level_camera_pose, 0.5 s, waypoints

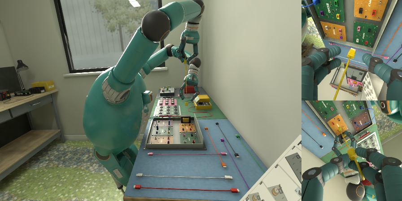R 181 54 878, -11 92 37, -82 -29 50, 0, tips 0 -10 144, 12 14 147, -12 1 143. L 200 285 954, -32 82 -47, 95 28 -15, 36, tips 0 27 145, 12 -26 146, -12 -26 147. Base. Camera 501, -2 28 96, 100 8 0
R545513469489592537418471550000t500500500i500500500m500500500 L550571489468582453595528485036t500500500i500500500m500500500 B500500500

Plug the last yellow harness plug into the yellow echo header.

Rt500508496i500489496m500499499 L549571485472582450596528492028t500495500i500504500m500506500
